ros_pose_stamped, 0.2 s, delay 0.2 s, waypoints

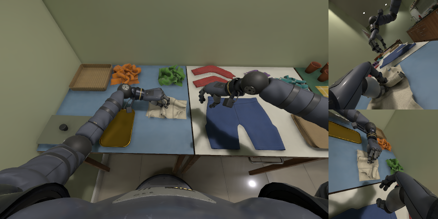R 479 -198 112, 0 0 -100, 71 70 0, 28, tips 15 25 124, 24 68 126, 6 69 125, -10 40 66, -21 39 60. L 525 -10 23, 0 -57 -82, 0 82 -57, 0, tips 14 -35 125, 23 -47 125, 6 -52 126, -10 -42 56, -22 -42 51. Base. Head 0 57. Camera 119 0 615, 54 0 -84, 0 -100 0
right_pose: {position: {x: 0.4792, y: -0.1984, z: 0.1120}, orientation: {x: 0.386, y: 0.922, z: -0.001, w: 0.000}}
right_gripper: {position: 0.0283}
right_thumb: {thumb_x: 0.0150, thumb_y: 0.0252, thumb_z: 0.1240}
right_index: {index_x: 0.0237, index_y: 0.0682, index_z: 0.1256}
right_middle: {middle_x: 0.0063, middle_y: 0.0688, middle_z: 0.1252}
right_ring: {ring_x: -0.0100, ring_y: 0.0402, ring_z: 0.0657}
right_little: {little_x: -0.0214, little_y: 0.0388, little_z: 0.0598}
left_pose: {position: {x: 0.5253, y: -0.0097, z: 0.0226}, orientation: {x: -0.001, y: -0.954, z: 0.301, w: 0.001}}
left_gripper: {position: 0.0000}
left_thumb: {thumb_x: 0.0135, thumb_y: -0.0352, thumb_z: 0.1253}
left_index: {index_x: 0.0235, index_y: -0.0472, index_z: 0.1246}
left_middle: {middle_x: 0.0059, middle_y: -0.0519, middle_z: 0.1259}
left_ring: {ring_x: -0.0098, ring_y: -0.0425, ring_z: 0.0558}
left_little: {little_x: -0.0218, little_y: -0.0419, little_z: 0.0508}
base: {forward: 0.0000, left: 0.0000, turn_left: 0.000}
head: {pan: -0.001, tilt: 1.000}

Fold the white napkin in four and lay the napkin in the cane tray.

right_pose: {position: {x: 0.4775, y: -0.1680, z: 0.0990}, orientation: {x: 0.386, y: 0.923, z: -0.001, w: 0.000}}
right_gripper: {position: 0.0247}
right_thumb: {thumb_x: 0.0151, thumb_y: 0.0261, thumb_z: 0.1246}
right_index: {index_x: 0.0237, index_y: 0.0666, index_z: 0.1251}
right_middle: {middle_x: 0.0062, middle_y: 0.0666, middle_z: 0.1247}
right_little: {little_x: -0.0205, little_y: 0.0391, little_z: 0.0594}
left_pose: {position: {x: 0.5256, y: -0.0100, z: 0.0211}, orientation: {x: -0.001, y: -0.954, z: 0.299, w: 0.000}}
left_thumb: {thumb_x: 0.0158, thumb_y: -0.0500, thumb_z: 0.1211}
left_index: {index_x: 0.0217, index_y: -0.0424, index_z: 0.1225}
left_middle: {middle_x: 0.0058, middle_y: -0.0457, middle_z: 0.1229}
left_ring: {ring_x: -0.0100, ring_y: -0.0423, ring_z: 0.0559}
left_little: {little_x: -0.0210, little_y: -0.0411, little_z: 0.0514}
base: {forward: -0.0002, left: 0.0000, turn_left: 0.000}
head: {pan: -0.001, tilt: 0.992}
